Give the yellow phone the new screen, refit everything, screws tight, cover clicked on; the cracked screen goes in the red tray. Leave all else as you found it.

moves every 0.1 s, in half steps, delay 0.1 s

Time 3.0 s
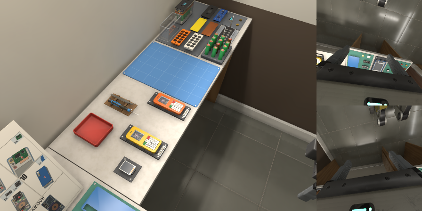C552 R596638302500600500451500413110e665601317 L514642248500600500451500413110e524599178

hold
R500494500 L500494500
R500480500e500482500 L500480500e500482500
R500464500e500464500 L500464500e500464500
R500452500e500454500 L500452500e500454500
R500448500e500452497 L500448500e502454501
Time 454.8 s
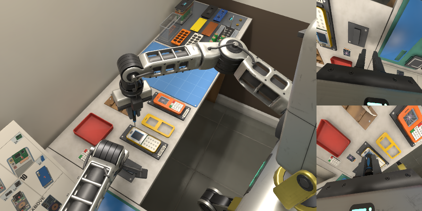C552 R487664364500600500578500563015e557612382 L472677317490598518453511413020e465605239

R500500500500380500500
R500500500500382500500
R500502500500382500500
R500502500500380500500
R498500499500380500500
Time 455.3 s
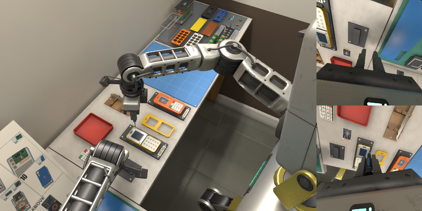C552 R487665364500600500480500598015e557614382 L472677317490598518453511413020e465605239

R500498500500380500500
R501500498500380500500
R501502498500380500500
R500502500500380500500
R500500500500380500500
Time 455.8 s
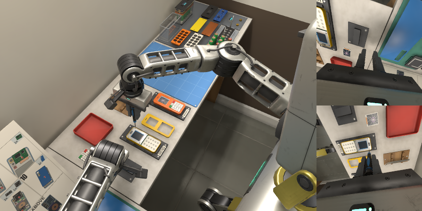C552 R487665364500600500404500526015e557616382 L472677317490598518453511413020e465605239

R500500500500380500500
R501500498500380500500
R501500498500380500500
R502500501500380500500
R502500501500380500500
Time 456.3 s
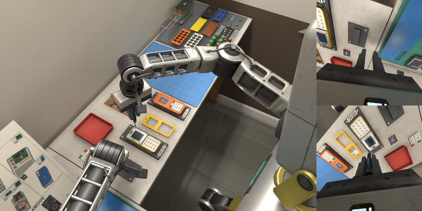C552 R487665364500600500433500426015e557617382 L472677317490598518453511413020e465605239

R500500500500382500500
R500500500500390500500
R500500500500428500500
hold
hold
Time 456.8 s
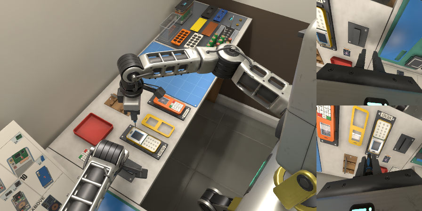C552 R487664364500600500502500400015e557617382 L472677317490598518453511413020e465605239

hold
R500504500500500500500
R499506502
R499512502
R500514500500508500500
R500512497500548500500
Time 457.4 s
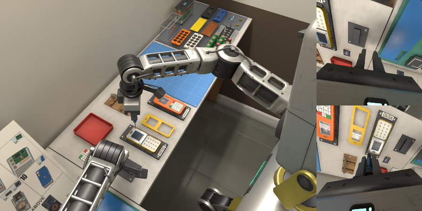C552 R487665364500600500501500400015e556618382 L472677317490598518453511413020e465605239

R498512499500592500500
R498512499498614499500
R498512499498620499500
R498512499500620500500
R498512499500620500500
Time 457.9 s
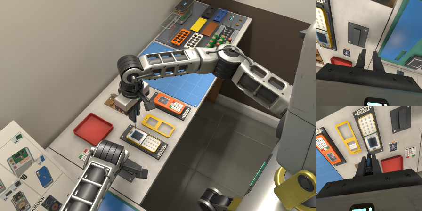C552 R487665364500600500424500435015e556617382 L472677317490598518453511413020e465605239

R498512499499622502500e503496502
R498512499499622502500
R500512500499620502500
R499512502499620502500
R499512502498620499500
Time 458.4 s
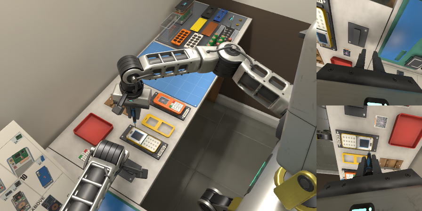C552 R487665364499600500407499538016e557616382 L472677317490598518453511413020e465605239

R499512502498620499500
R500512500500622500500
R500512500500622500500
R499512502500620500500
R500512503498620499500
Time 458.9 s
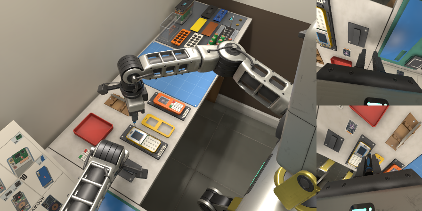C552 R487665364499600500491500600015e557615382 L472677317490598518453511413020e465605239

R502514501500620500500
R502514501500622500500
R502514501498622499500
R502514501498620499500
R500514500498620499500
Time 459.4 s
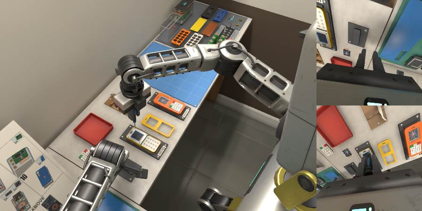C552 R487665364499600500584501553015e557614382 L472677317490598518453511413020e465605239

R500512500498622499500
R501512498500622500500
R501512498501620498500
R500512500498620499500
R500512500498614499500e501492498
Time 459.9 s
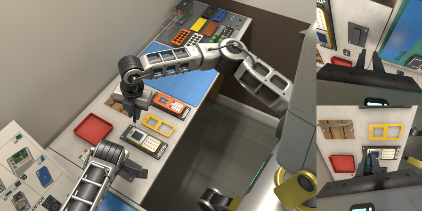C552 R487666364500600501586500450015e557612381 L472677317490598518453511413020e465605239

R500512500500574500500
hold
R500512500500506500500
hold
hold
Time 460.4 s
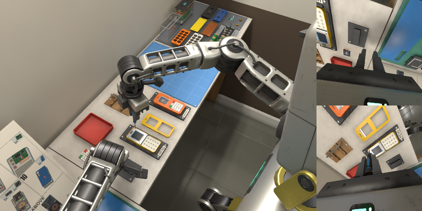C552 R487666364500600500557500418015e557611381 L472677317490598518453511413020e465605239

R500500500
R499490502498492499500
R499490502500452500500
R500494500500408500500
R500498500500386500500
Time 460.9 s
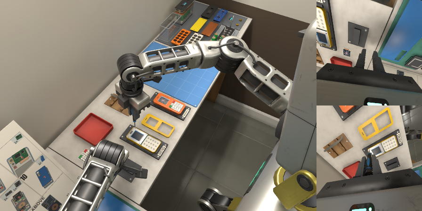C552 R487664364500600500581500442015e557611381 L472677317490598518453511413020e465605239

R499500502500382500500
R500500500500382500500
R500500500500382500500
R500500500502380501500
R500500500500380500500
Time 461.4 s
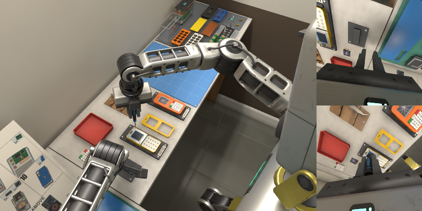C552 R487664364500600501589500545015e557613382 L472677317490598518453511413020e465605239

R498500499500380500500
R498502499500382500500
R498502499500382500500
R500500500500380500500
R500500500500380500500
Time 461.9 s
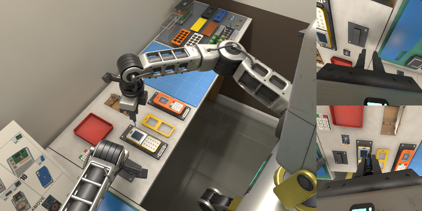C552 R487664364500600500500500600015e557614382 L472677317490598518453511413020e465605239

R500500500500380500500
R501500498500382500500
R501500498500382500500
R500500500500380500500
R500500500500380500500
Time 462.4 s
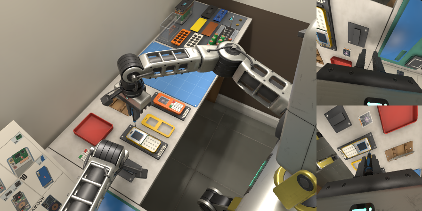C552 R487664364500600500411500546015e557616382 L472677317490598518453511413020e465605239

R501500498500382500500
R501500498500382500500
R500500500500380500500
R502502501500380500500
R502502501500380500500
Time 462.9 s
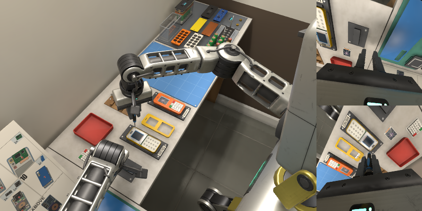C552 R487664364500600500418500442015e557617382 L472677317490598518453511413020e465605239

R502500501501382498500
R500500500501382498500
R500500500500388500500
R500500500500428500500
hold
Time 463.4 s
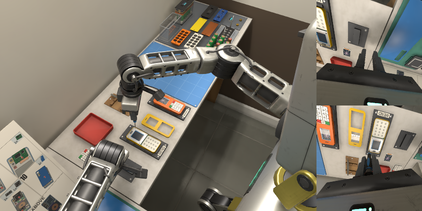C552 R487665364500600500500500400015e556617382 L472677317490598518453511413020e465605239

R500500500500496500500
R500500500
hold
R501504498
R501506498
R500510500
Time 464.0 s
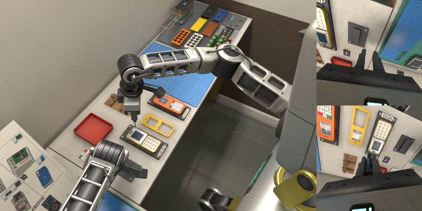C552 R487665364500600500502500400015e557618382 L472677317490598518453511413020e465605239

R500514500500508500500
R500512500500548500500
R498512499500592500500
R498512499500614500500
R498512499500620500500
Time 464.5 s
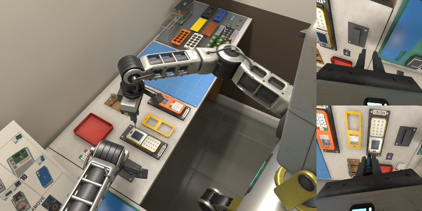C552 R487665364500600500459500409015e556618382 L472677317490598518453511413020e465605239

R498512499499622502500
R497512500497622500500
R497512500498620499500
R497512500500620500500
R498512499500620500500
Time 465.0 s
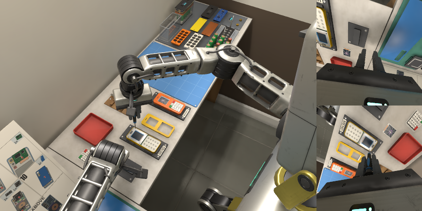C552 R487665364500600500400500495015e556617382 L472677317490598518453511413020e465605239

R497512500499622502500e502496501
R499512502498622499500
R499512502498620499500
R500512503500620500500
R500512503500622500500
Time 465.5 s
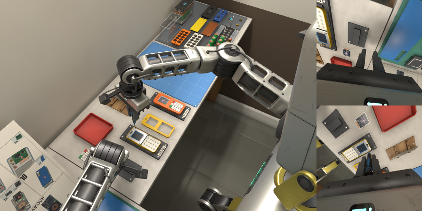C552 R486665364499600500450500586015e556616382 L472677317490598518453511413020e465605239

R500512503498622499500
R500512503498620499500
R502512501501620498500
R502512501501622498500
R502512501498622499500
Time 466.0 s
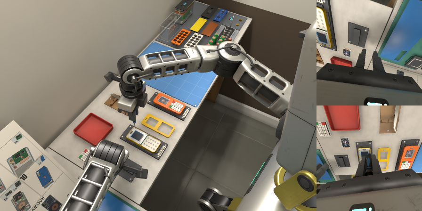C552 R486666364499600501554500584015e557615382 L472677317490598518453511413020e465605239

R502512501498620499500
R502512501498620499500
R503512500500622500500
R503512500500622500500
R503512500498620499500
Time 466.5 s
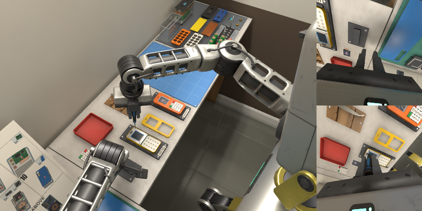C552 R487666364499600501600501490015e557614382 L472677317490598518453511413020e465605239

R501512498498620499500
R501512498498614499500
R500512500500574500500
R500512500
hold
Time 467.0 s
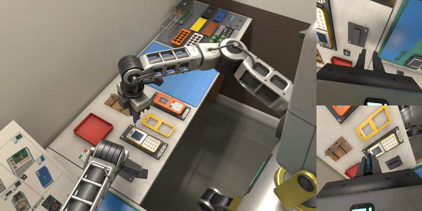C552 R487666364500600501558500418015e557613382 L472677317490598518453511413020e465605239

hold
R500498500
R500486500
R500484500
R500490500500492500500
R497498498500452500500
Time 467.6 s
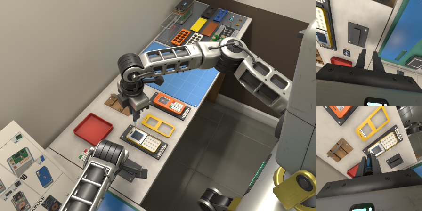C552 R487664364500600500558500418015e557612382 L472677317490598518453511413020e465605239

R495500496500408500500
R494502495500386500500
R494502495500380500500
R495500493500380500500
R495500493500380500500
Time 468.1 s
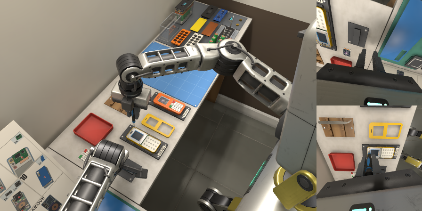C552 R486664363500600500600500493015e556613381 L472677317490598518453511413020e465605239

R495500493500380500500
R495502493502380501500
R493502492502380501500
R495500491500380500500
R496500492500380500500
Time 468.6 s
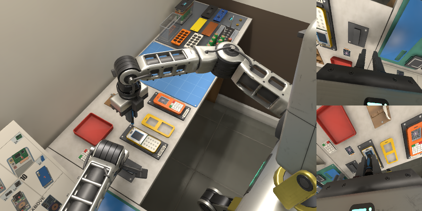C552 R485664361500600500551500586015e554615379 L472677317490598518453511413020e465605239

R495500493500382500500
R496500492500380500500
R496500492500380500500
R498502490500380500500
R498502490500380500500
